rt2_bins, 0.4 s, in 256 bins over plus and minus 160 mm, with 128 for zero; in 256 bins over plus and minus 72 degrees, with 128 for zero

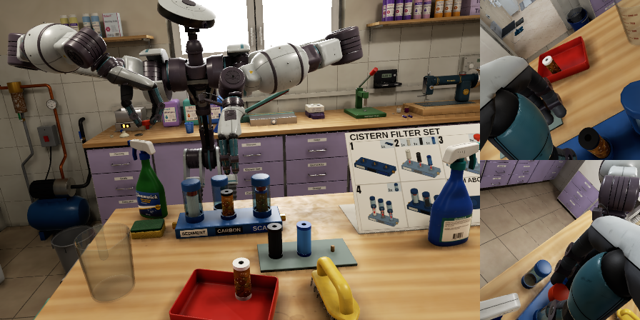R 592 -114 344, 5 9 -100, -33 94 7, 20, tips 21 35 153, 30 76 155, 6 75 154. L 658 132 204, -1 -1 -100, -100 -2 1, 46, tips 21 -25 153, 30 -91 155, 6 -91 154. Base. Camera 1613 166 522, -95 0 -31, 2 100 -7

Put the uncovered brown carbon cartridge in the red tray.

0 125 121 133 128 128 121 243 127 126 129 128 129 128 128 128 128 136 116 105 128 128 128 157 128 128 128 128 128 128 128 128 128 128 128 128
